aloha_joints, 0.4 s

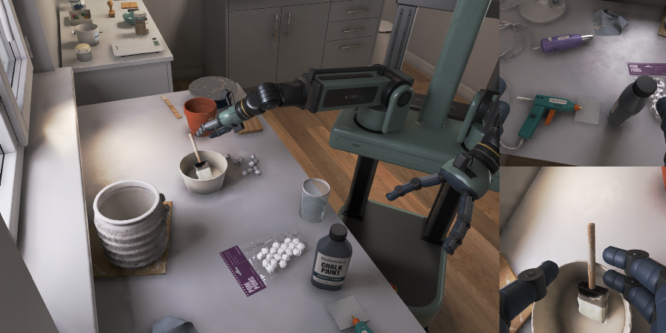R joints 39 98 10 144 63 -10, 398 -625 156, 8 -75 -65, -90 23 -37, 38, tips 0 -30 145, 12 25 147, -12 26 147. L joints -8 113 81 25 -69 59, 656 -9 295, 60 -48 -63, -62 -78 0, 126, tips 0 75 145, 12 -74 147, -12 -74 147. Torso joints 488. Camera 1303 -96 853, -72 -30 -62, -41 91 3
[-0.131, 1.966, 0.081, 0.443, -1.196, 1.037, 1.00, 0.000, 0.075, 0.145, 0.012, -0.074, 0.147, -0.012, -0.074, 0.147, 0.689, 1.707, 0.010, 2.507, 1.108, -0.166, 0.31, 0.000, -0.030, 0.145, 0.012, 0.025, 0.147, -0.012, 0.026, 0.147, 0.488]

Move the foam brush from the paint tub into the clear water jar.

[-0.127, 1.973, 0.081, 0.438, -1.206, 1.041, 1.00, 0.000, 0.075, 0.145, 0.012, -0.074, 0.146, -0.012, -0.073, 0.147, 0.690, 1.715, 0.009, 2.506, 1.143, -0.147, 0.19, 0.000, -0.023, 0.144, 0.012, 0.020, 0.145, -0.012, 0.020, 0.145, 0.488]
